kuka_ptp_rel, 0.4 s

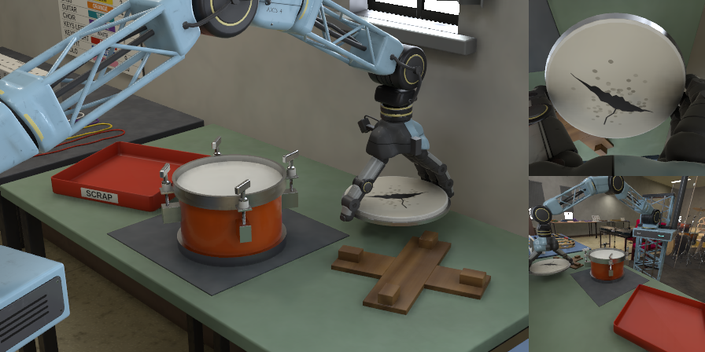R joints 17 63 -2 56 2 59 9, 915 -269 856, 2 -1 -100, 89 -46 2, 152, tips 0 -115 159, 30 109 165, 0 113 163, -30 109 165. Torso joints 496. Camera -557 -877 1555, 79 49 -37, 52 -86 -3

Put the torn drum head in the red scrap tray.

PTP_REL {A1 -0.02, A2 -1.84, A3 -0.06, A4 -0.14, A5 0.00, A6 1.97, A7 -0.01}
SET_thumb({thumb_x 0.0, thumb_y -1.3, thumb_z -0.4})
SET_middle({middle_x 0.0, middle_y -1.6, middle_z 1.4})
